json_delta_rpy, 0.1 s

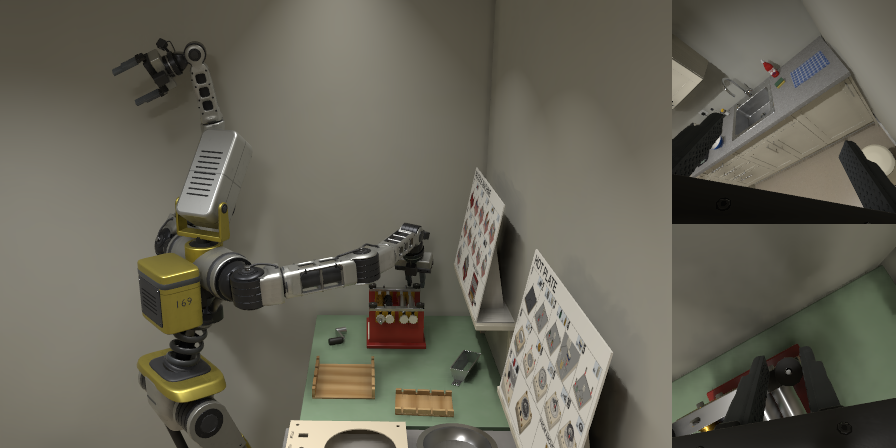R 674 -170 1002, 36 25 -90, 55 -83 0, 30. L -20 277 1624, -78 47 -42, 59 31 -75, 110. Base. Camera -745 -1627 1806, 58 76 -29, 79 -61 -1

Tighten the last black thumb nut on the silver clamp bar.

{"right": {"position": {"x": -3.7, "y": -6.1, "z": 0.1}}}
